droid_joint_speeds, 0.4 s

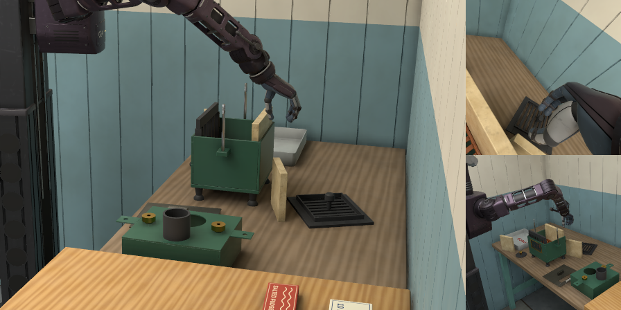R joints 110 39 -146 83 95 -15 40, 606 -218 237, -2 14 -99, 99 15 0, 31, tips 13 18 104, 17 61 105, 3 61 105, -11 61 102, -24 63 92. Torso joints 712. Base. Camera 516 -1967 683, -1 95 -30, 100 2 3

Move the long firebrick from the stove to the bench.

[-0.02, 0.01, 0.50, 0.57, -1.31, -0.95, 1.45, 0.62, 0.000, 0.000, 0.000, 0.000, 0.000, 0.000, 0.000, 0.000, 0.000, 0.000, 0.000, 0.000, 0.000, 0.000, 0.000, -0.002, 0.000, 0.000, 0.000]
